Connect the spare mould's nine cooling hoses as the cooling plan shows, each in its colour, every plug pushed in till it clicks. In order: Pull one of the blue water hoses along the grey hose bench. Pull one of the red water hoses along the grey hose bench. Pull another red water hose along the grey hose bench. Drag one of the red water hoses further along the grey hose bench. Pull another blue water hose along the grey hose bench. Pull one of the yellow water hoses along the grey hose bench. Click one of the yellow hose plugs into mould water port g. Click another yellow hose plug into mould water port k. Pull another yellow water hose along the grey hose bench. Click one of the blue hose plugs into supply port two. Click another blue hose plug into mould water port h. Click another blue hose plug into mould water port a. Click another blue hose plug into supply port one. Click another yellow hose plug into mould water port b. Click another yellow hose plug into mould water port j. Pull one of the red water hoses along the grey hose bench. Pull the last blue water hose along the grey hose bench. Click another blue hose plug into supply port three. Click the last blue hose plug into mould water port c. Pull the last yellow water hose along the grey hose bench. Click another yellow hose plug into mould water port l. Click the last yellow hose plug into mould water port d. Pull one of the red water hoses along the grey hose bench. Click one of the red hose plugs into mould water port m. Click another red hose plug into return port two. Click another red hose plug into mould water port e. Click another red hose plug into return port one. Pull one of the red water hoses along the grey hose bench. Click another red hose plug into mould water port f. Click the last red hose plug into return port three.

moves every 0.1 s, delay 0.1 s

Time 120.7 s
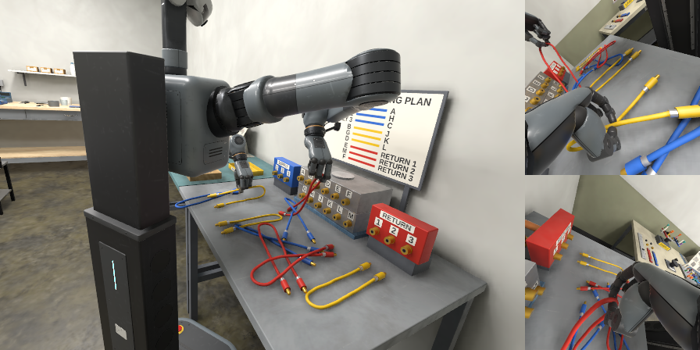C517 R548554447498599514513514402000t518534607i524552608m506545564r486543556e550487381 L482604519500600500451500587000t518466608i524447610m506455563r486457556e392527541

R498466505503504500500 L498512499
R497466503503504500500 L498511499
R498468502502504500500e495488499 L499510499
R499471502502504500500e492479499 L499508499
R498471502502504500500e490478499 L499506500
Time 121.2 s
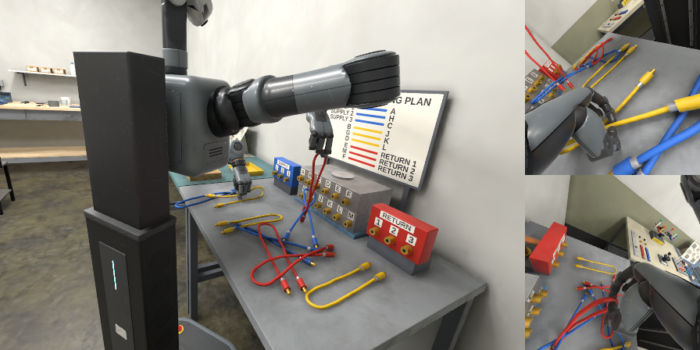C517 R546536449499598519505519402000t518534607i524552608m506545564r486543556e548483379 L481610518500600500451500587000t518466607i524447610m506455563r486457556e393530540

R498468502503504500500e487478499
R498469502503503500500e486479498
R498471502502503499500e486480499
R499476501502503499500e487483499
R499481501502502500500e489487499
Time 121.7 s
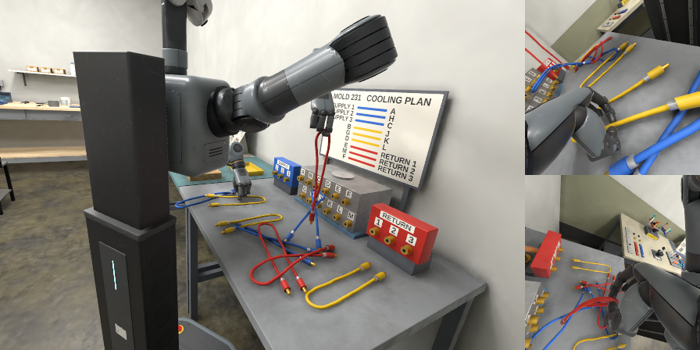C517 R545520450500597523499523403000t518534607i524552608m506545564r486543556e541472378 L481611518500600500451500587000t518466607i524447610m506455563r486457556e393530540

R499486501e492490499
R500491501501501500500e494494500
R500495501e496496499
R500498500e499499499
hold
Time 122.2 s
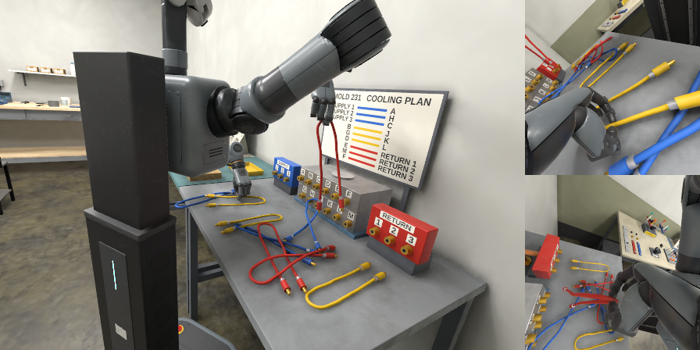C517 R545514450500597525497525403000t518534607i524552608m506545564r486543556e538469378 L481611518500600500451500587000t518466607i524447610m506455563r486457556e393530540

hold
hold
hold
hold
hold
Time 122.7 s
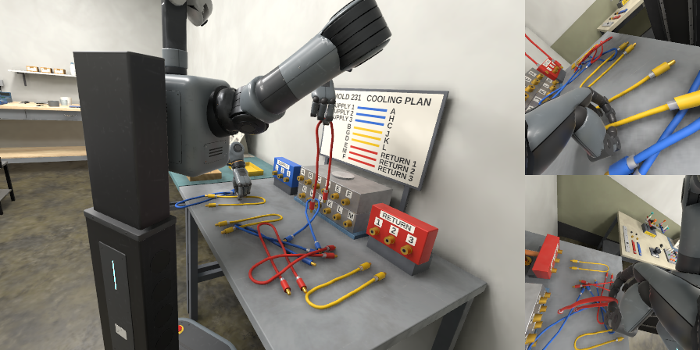C517 R545514450500597525497525403000t518534607i524552608m506545564r486543556e538469378 L481611518500600500451500587000t518466607i524447610m506455563r486457556e393530540

hold
hold
hold
hold
hold
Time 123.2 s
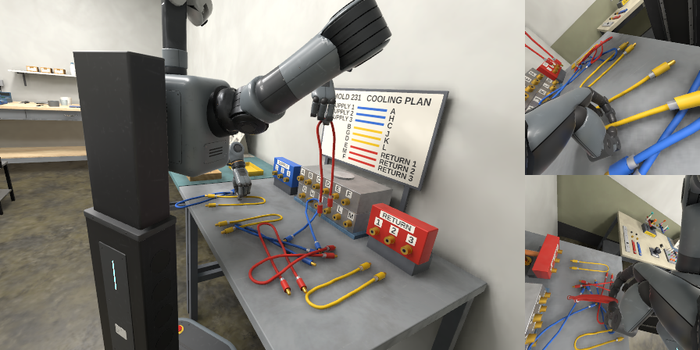C517 R545514450500597525497525403000t518534607i524552608m506545564r486543556e538469378 L481611518500600500451500587000t518466607i524447610m506455563r486457556e393530540

hold
hold
hold
hold
hold
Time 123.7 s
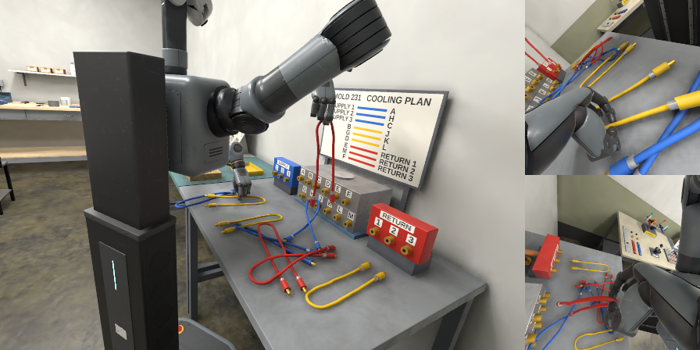C517 R545514450500597525497525403000t518534607i524552608m506545564r486543556e538469378 L481611518500600500451500587000t518466607i524447610m506455563r486457556e393530540

hold
hold
hold
hold
hold
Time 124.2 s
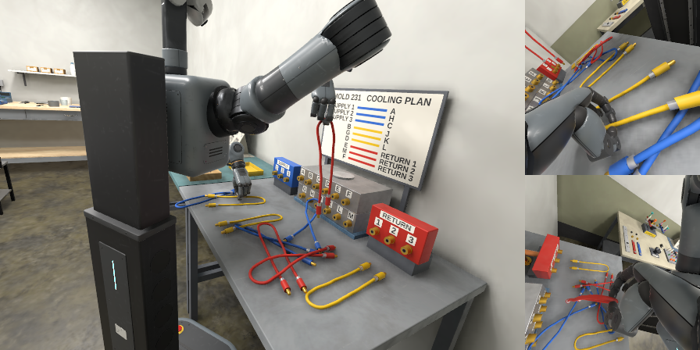C517 R545514450500597525497525403000t518534607i524552608m506545564r486543556e538469378 L481611518500600500451500587000t518466607i524447610m506455563r486457556e393530540

hold
hold
hold
hold
hold
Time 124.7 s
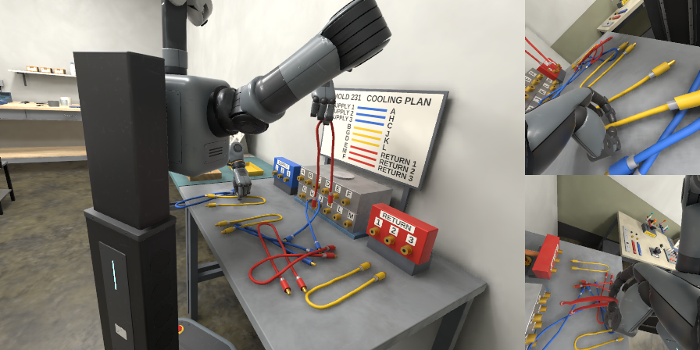C517 R545514450500597525497525403000t518534607i524552608m506545564r486543556e538469378 L481611518500600500451500587000t518466607i524447610m506455563r486457556e393530540

hold
hold
hold
hold
hold
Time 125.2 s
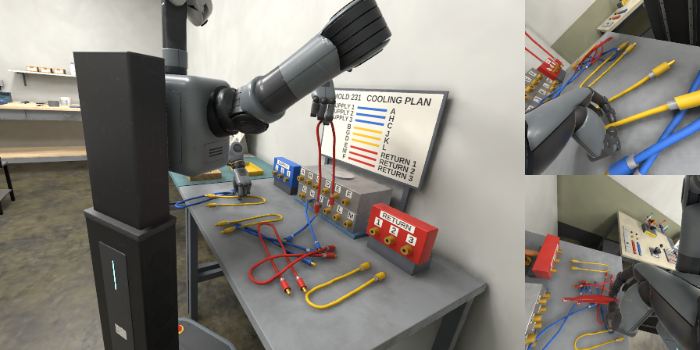C517 R545514450500597525497525403000t518534607i524552608m506545564r486543556e538469378 L481611518500600500451500587000t518466607i524447610m506455563r486457556e393530540

hold
hold
hold
hold
hold
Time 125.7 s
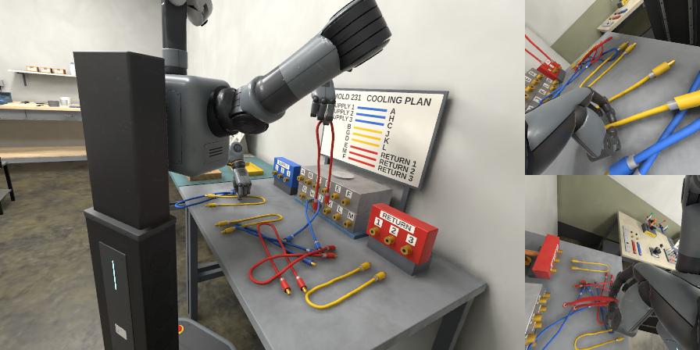C517 R545514450500597525497525403000t518534607i524552608m506545564r486543556e538469378 L481611518500600500451500587000t518466607i524447610m506455563r486457556e393530540

hold
hold
hold
hold
hold
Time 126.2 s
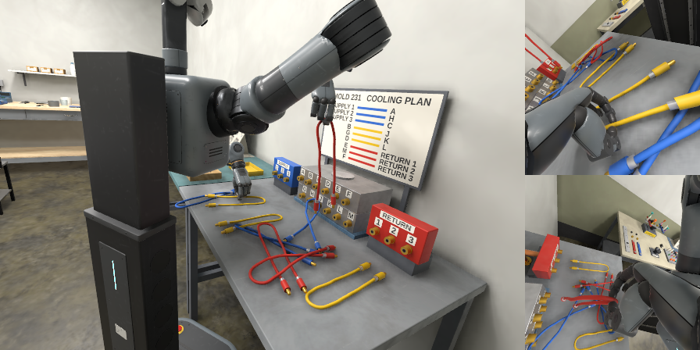C517 R545514450500597525497525403000t518534607i524552608m506545564r486543556e538469378 L481611518500600500451500587000t518466607i524447610m506455563r486457556e393530540

hold
hold
hold
hold
hold
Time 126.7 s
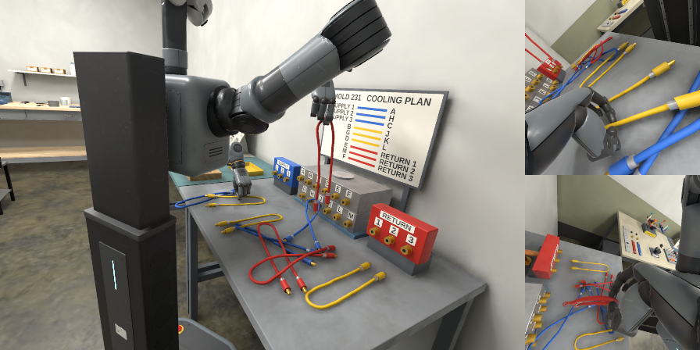C517 R545514450500597525497525403000t518534607i524552608m506545564r486543556e538469378 L481611518500600500451500587000t518466607i524447610m506455563r486457556e393530540

hold
hold
hold
hold
hold
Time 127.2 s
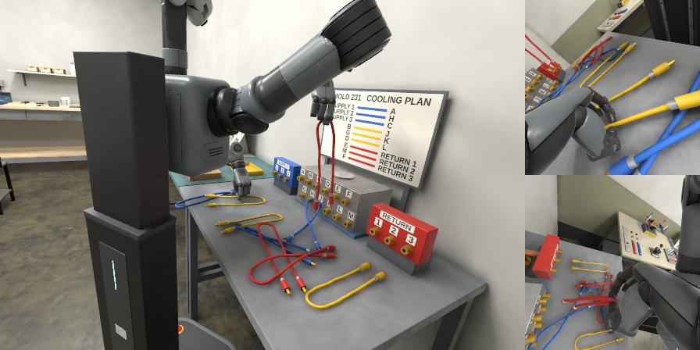C517 R545514450500597525497525403000t518534607i524552608m506545564r486543556e538469378 L481611518500600500451500587000t518466607i524447610m506455563r486457556e393530540

hold
hold
hold
hold
hold
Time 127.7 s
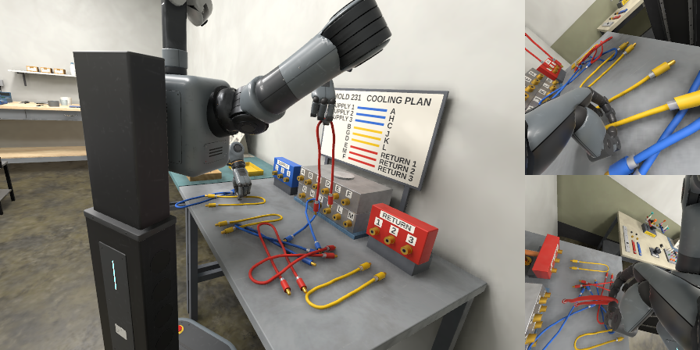C517 R545514450500597525497525403000t518534607i524552608m506545564r486543556e538469378 L481611518500600500451500587000t518466607i524447610m506455563r486457556e393530540

hold
hold
hold
hold
hold
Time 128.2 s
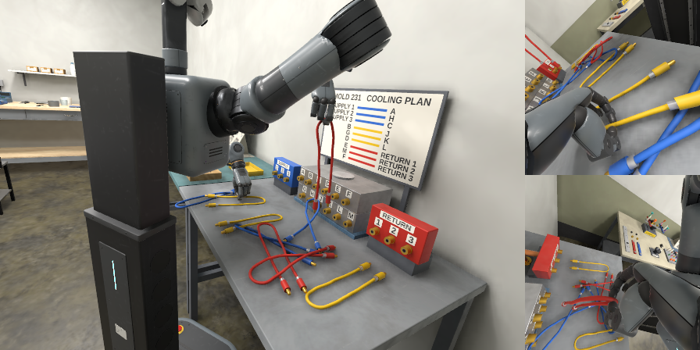C517 R545514450500597525497525403000t518534607i524552608m506545564r486543556e538469378 L481611518500600500451500587000t518466607i524447610m506455563r486457556e393530540

hold
hold
hold
hold
hold
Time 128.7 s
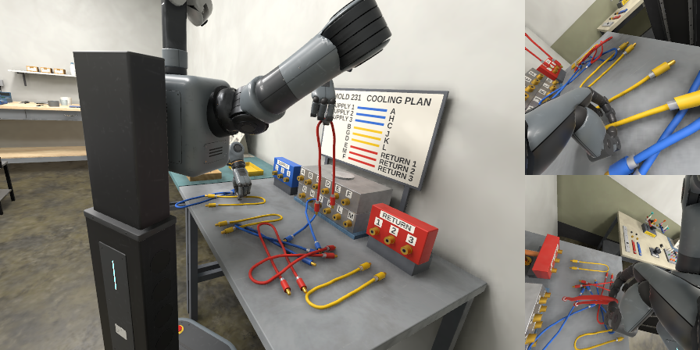C517 R545514450500597525497525403000t518534607i524552608m506545564r486543556e538469378 L481611518500600500451500587000t518466607i524447610m506455563r486457556e393530540

hold
hold
hold
hold
hold
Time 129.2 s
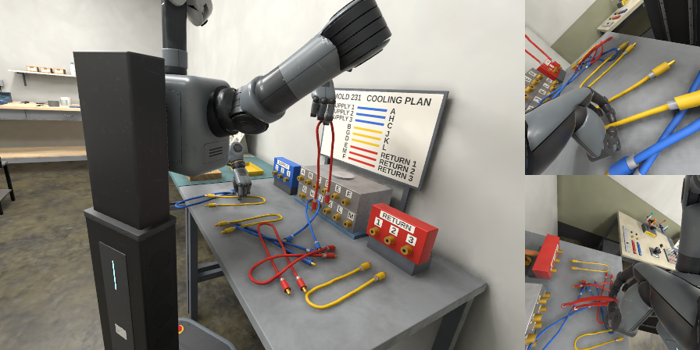C517 R545514450500597525497525403000t518534607i524552608m506545564r486543556e538469378 L481611518500600500451500587000t518466607i524447610m506455563r486457556e393530540

hold
hold
hold
hold
hold
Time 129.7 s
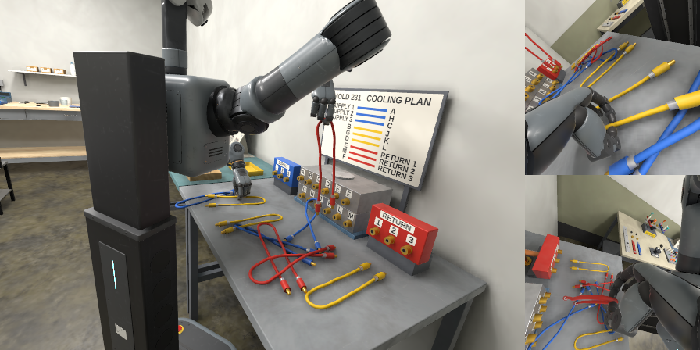C517 R545514450500597525497525403000t518534607i524552608m506545564r486543556e538469378 L481611518500600500451500587000t518466607i524447610m506455563r486457556e393530540

hold
hold
hold
hold
hold
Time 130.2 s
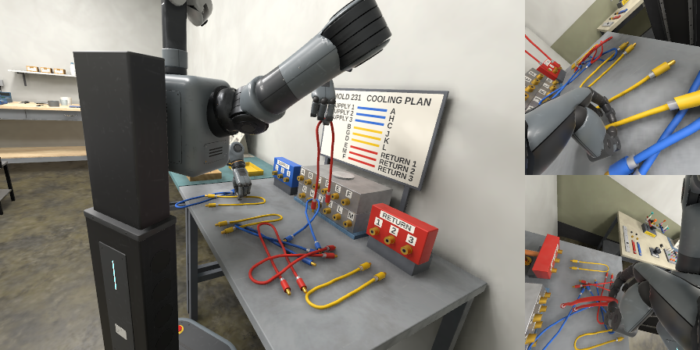C517 R545514450500597525497525403000t518534607i524552608m506545564r486543556e538469378 L481611518500600500451500587000t518466607i524447610m506455563r486457556e393530540

hold
hold
hold
hold
hold
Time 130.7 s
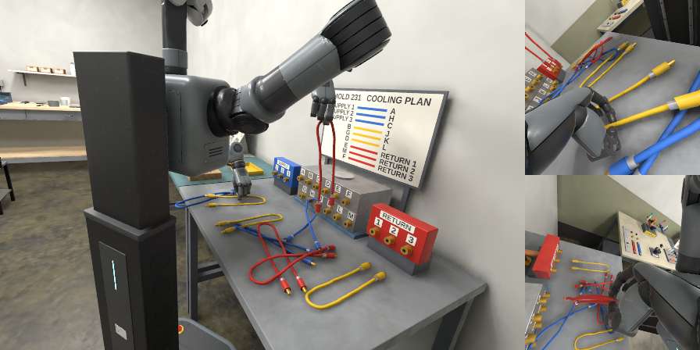C517 R545514450500597525497525403000t518534607i524552608m506545564r486543556e538469378 L481611518500600500451500587000t518466607i524447610m506455563r486457556e393530540

hold
hold
hold
hold
hold
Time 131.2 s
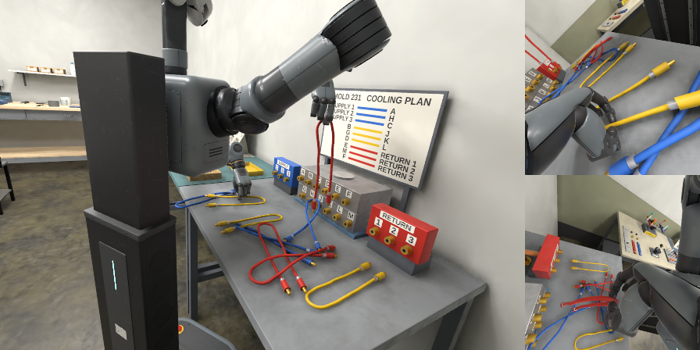C517 R545514450500597525497525403000t518534607i524552608m506545564r486543556e538469378 L481611518500600500451500587000t518466607i524447610m506455563r486457556e393530540

Lt502483491i499516488m500500501r500500501
Lt500497497i500501496m500501505r500501505
Lt500510500i502484499m500503508r500502508
Lt500515501i502479500m500501508r500500507
Lt500517502i502479500m500500506r500501505
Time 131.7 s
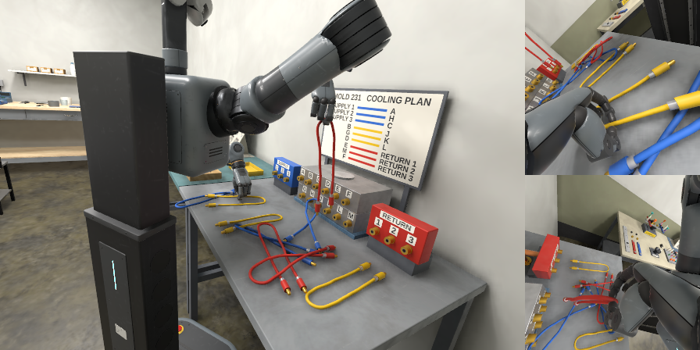C517 R545514450500597525497525403000t518534607i524552608m506545564r486543556e538469378 L481611518500600500451500587005t518470607i525439608m506457569r487459562e393530540

Li501490500m500499504r500501504
Lt499504500i500498500
hold
hold
hold
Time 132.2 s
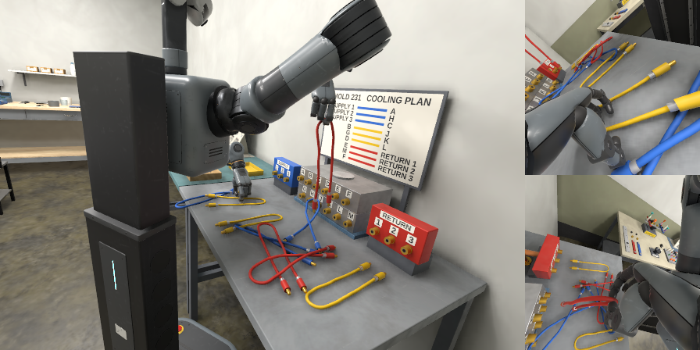C517 R545514450500597525497525403000t518534607i524552608m506545564r486543556e538469378 L481611518500600500451500587025t517483608i527425609m506457574r487460567e393530540

L500498500
L500495500
L500492500
L500490500
L499483500500502500500
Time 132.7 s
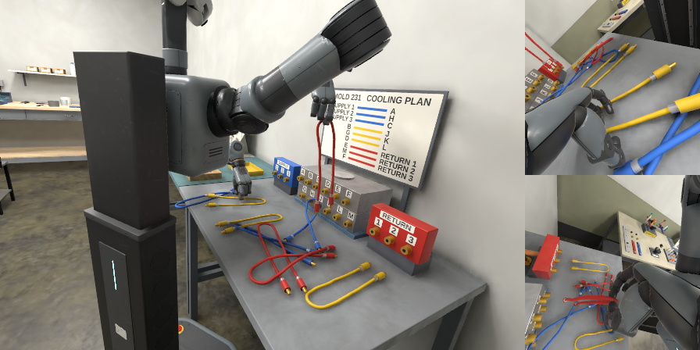C517 R545514450500597525497525403000t518534607i524552608m506545564r486543556e538469378 L481608518500600500451500587025t517483608i527425609m506457574r487460567e392529541

L497473501500506500500
L495465504500511500500
L493461505500515501500
L492462505500517501500
L490468506500518500500
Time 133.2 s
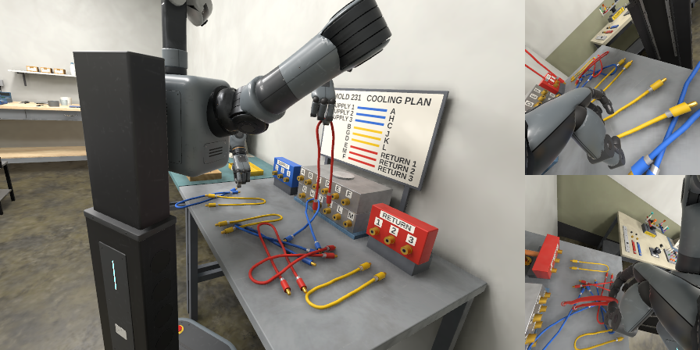C517 R545514450500597525497525403000t518534607i524552608m506545564r486543556e538469378 L479591520500600500468500595025t517483608i527425609m506457575r487460567e392519543

L489474507499518500500
L489478507499518501500
L489480507500518501500
L490481507500518501500
L489481507500517501500
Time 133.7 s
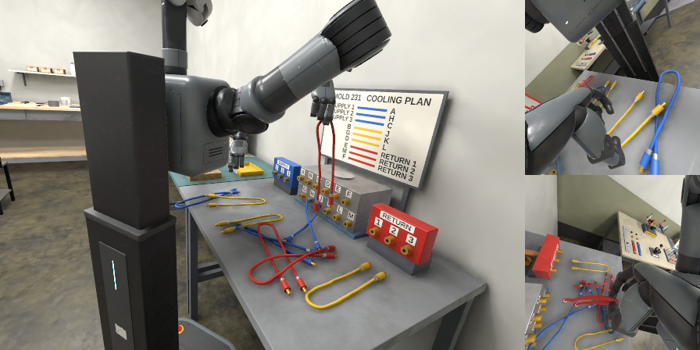C517 R545514450500597525497525403000t518534607i524552608m506545564r486543556e538469378 L473578523501600500502500600025t517483608i527425609m506457575r487460567e393513544

L489481507500517500500
L489481507500518500500
L489481507501518501500
L489482507501517501500
L490483506500517501500
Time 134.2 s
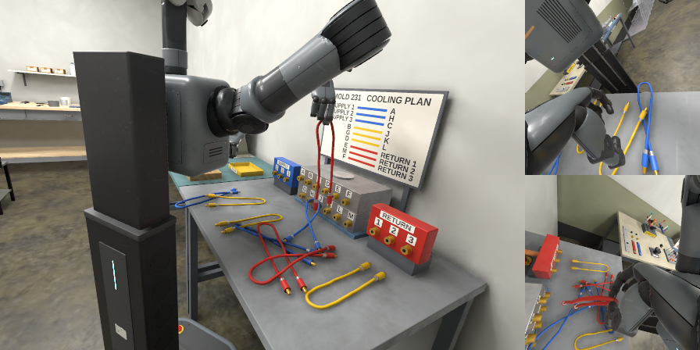C517 R545514450500597525497525403000t518534607i524552608m506545564r486543556e538469378 L466567527500600500536500593025t517483608i527425609m506457575r487460567e394507544

L491486505500514501500
L494490504500509500500
L496494502500505500500
hold
hold
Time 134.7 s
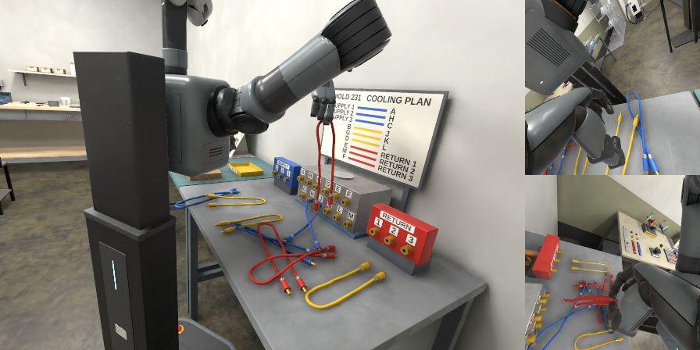C517 R545514450500597525497525403000t518534607i524552608m506545564r486543556e538469378 L463561529500600500553500585025t517483608i527425609m506457575r487460567e395504545

hold
hold
L500500500 B500500495
B500500484
B500500469
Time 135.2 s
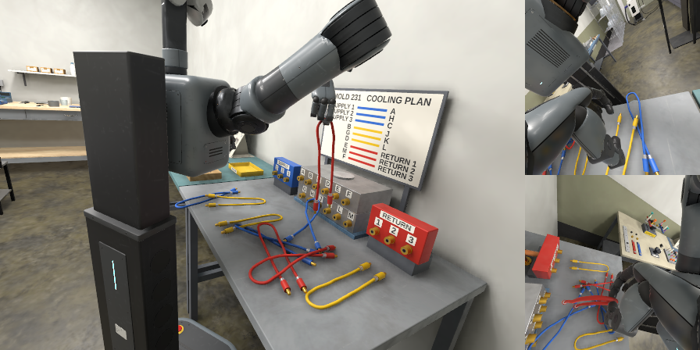C517 R545514449501597525496525403000t518534607i524552608m506545564r486543556e537469376 L463561529500600500553500585025t517483608i527425609m506457575r487460567e397504545

R501500498 B500500455
R501500497 L502500498 B500500445
B500500437
B500500431
B500500427
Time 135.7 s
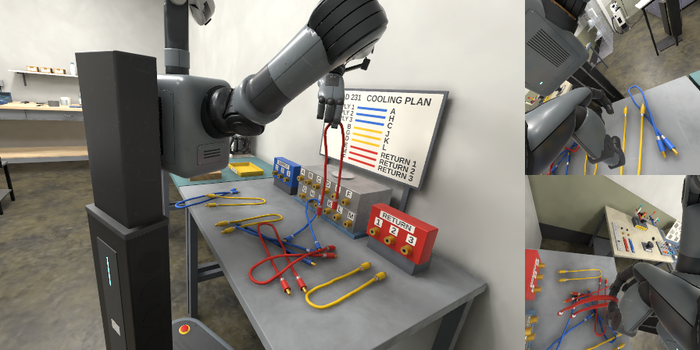C517 R548514427505597524477525406000t518534607i524552608m506545564r486543556e524469355 L483562521500600500569500573025t517483608i527425609m506457575r487460567e423505550

L500499500 B500500426
B500500428
B500500431
B500500438
B500500446
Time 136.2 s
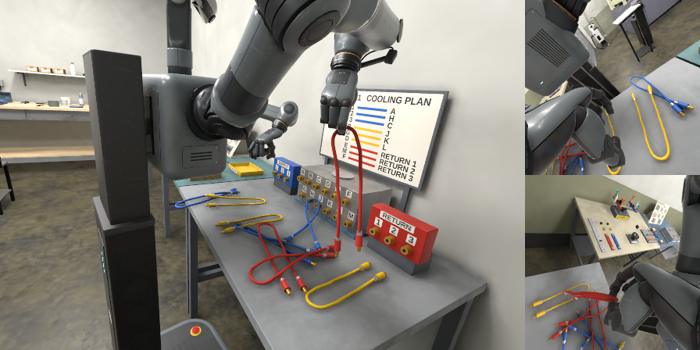C517 R543514396512597522452525416000t518534607i524552608m506545564r486543556e501469334 L507561504500600500586500551025t517483608i527425609m506457575r487460567e456504549

L499500501 B500500457
B500500469
B500500483
R500499502 L499500502
hold
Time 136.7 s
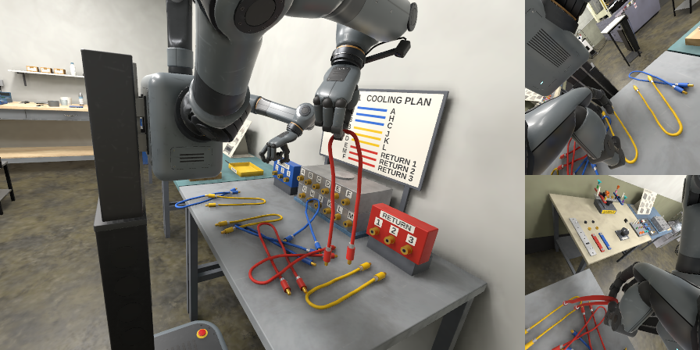C517 R539514382515597521442525422000t518534607i524552608m506545564r486543556e492469328 L516561494500600500592500540025t517483608i527425609m506457575r487460567e469504546

hold
hold
hold
hold
hold
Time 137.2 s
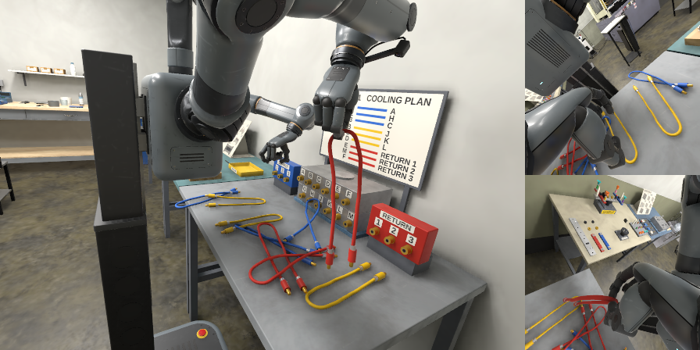C517 R539514383514597520442525422000t518534607i524552608m506545564r486543556e492469328 L516561495500600500591500541025t517483608i527425609m506457575r487460567e468504546

hold
hold
R503500501
R507501501500501500500e508501501
R510502502500502500500e510499503
